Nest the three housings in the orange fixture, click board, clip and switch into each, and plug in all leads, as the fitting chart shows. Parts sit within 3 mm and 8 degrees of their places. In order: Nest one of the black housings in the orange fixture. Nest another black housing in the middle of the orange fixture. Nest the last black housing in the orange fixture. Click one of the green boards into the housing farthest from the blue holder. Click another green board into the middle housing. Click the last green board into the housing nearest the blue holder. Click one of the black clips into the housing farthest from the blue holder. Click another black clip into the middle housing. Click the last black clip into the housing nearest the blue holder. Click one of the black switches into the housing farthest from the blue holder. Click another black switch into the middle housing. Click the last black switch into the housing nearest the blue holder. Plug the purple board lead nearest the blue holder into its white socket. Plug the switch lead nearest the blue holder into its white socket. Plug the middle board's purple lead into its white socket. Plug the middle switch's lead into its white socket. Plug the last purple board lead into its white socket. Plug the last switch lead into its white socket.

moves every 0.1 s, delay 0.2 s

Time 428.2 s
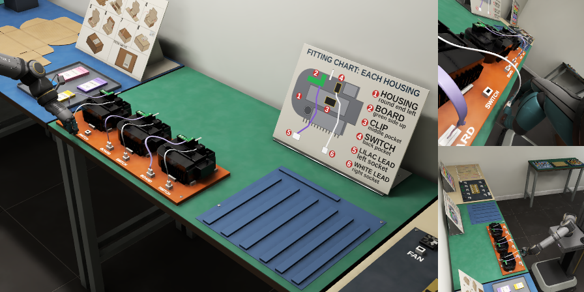C533 R385761672517598513566498425001t515529591i515547592m506538553e313678633

R515508510504500496500
hold
R503503502
hold
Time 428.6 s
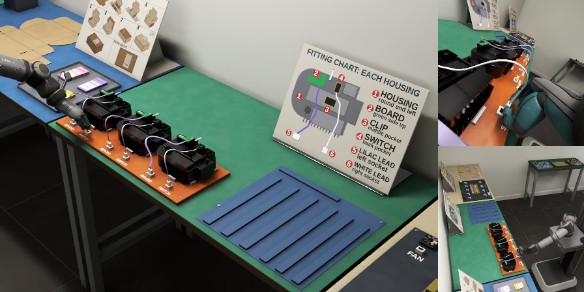C533 R394761677527594522566499425001t515529591i515547592m506538553e314682635

hold
R500500499495499503500t502519488i504482486
R500501499491498505500t503520487i505481485
R500502499492498505500
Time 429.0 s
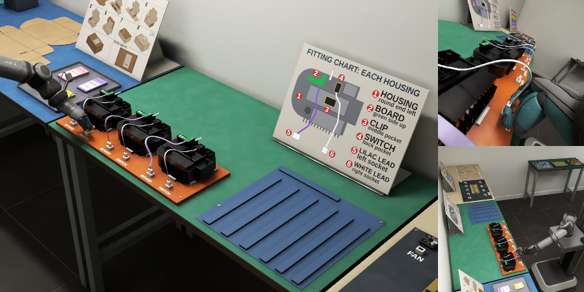C533 R394762678528593523566499425001t515529591i515547592m506538553e315683635

R501502499
R500502500
R500503499
hold
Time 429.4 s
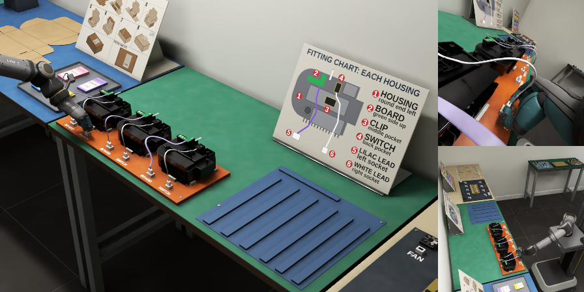C533 R394763678523596515568496427001t516528591i515547592m506538553e317684635

hold
hold
hold
R501501500500498500500
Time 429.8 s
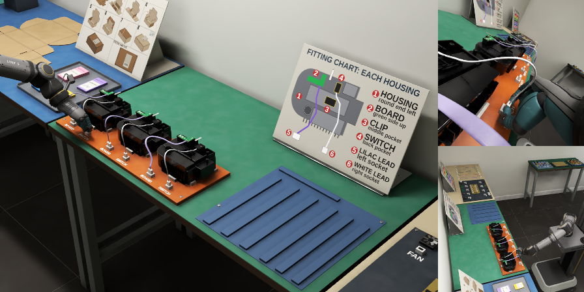C533 R394764678523596516568496427001t516528591i515547592m506538553e317684635

R502502500500496500500t502521486i505480484
R502502500500494500500
R502503500
R501504500500500500500
R501504500500504500500
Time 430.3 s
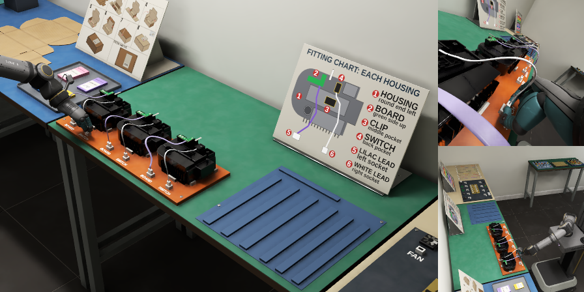C533 R394764678522596517571496430001t515529591i515547592m506538553e317683635

R501504500500503500500
R501505500500500501500
R501505500500498501500
hold
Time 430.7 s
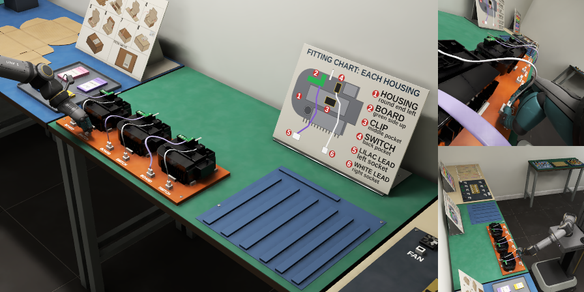C533 R394764677523596516569495428001t515529591i515547592m506538553e317684635

hold
hold
Rt502523485i505478482
R501505501i506478481
R501506501500499500500t503523484
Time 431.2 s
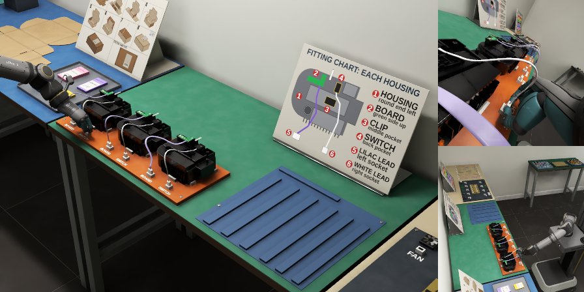C533 R394764677522596517571496429001t515529591i515547592m506538553e317684635

R501507501
R501507500
R501508500
hold
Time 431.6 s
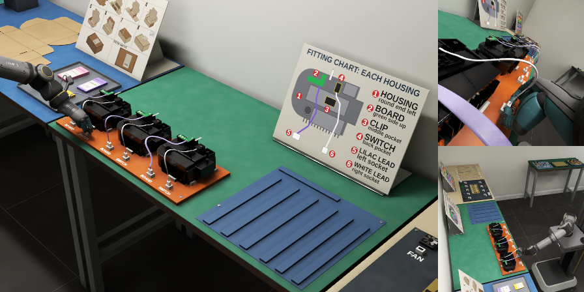C533 R394764677522596517571496430001t515529591i515547592m506538553e317684635

R501508501
hold
hold
hold
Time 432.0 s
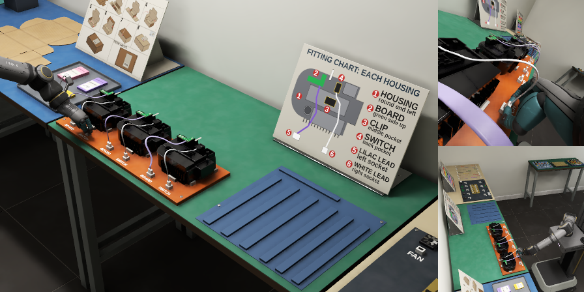C533 R394765677523596517571496430001t516528591i515547592m506538553e317684635

R501503501t501513493i503487492
R501502501t499500500i500499500
R501501501t500499500i500501500
R501500501t500498500i500502500
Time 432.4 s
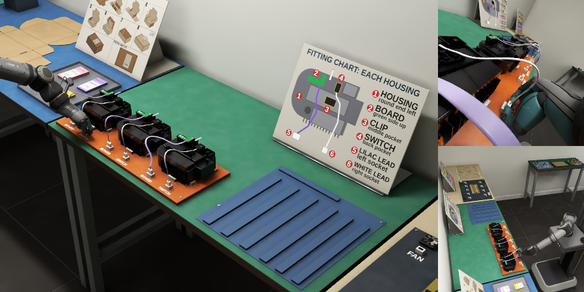C533 R394765677522596517571496430001t516528590i515547592m506538553e317684635

R501499500t501497500i500502500
Rt500496500i499502500
Rt499493501i499509499m500499503
Rt499496500i499507499m500499506
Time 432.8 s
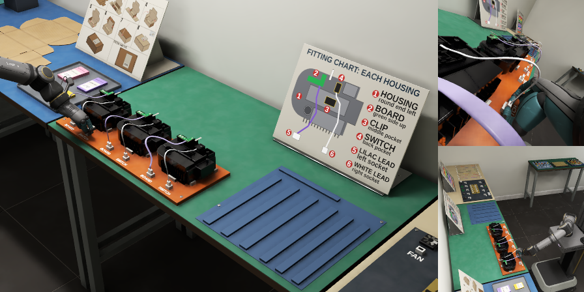C533 R394765678522596517571496430005t516526590i515549592m506538553e317684635

Rt499499500m500499506
Ri500501500m500500505
Rm500500504
R500499499
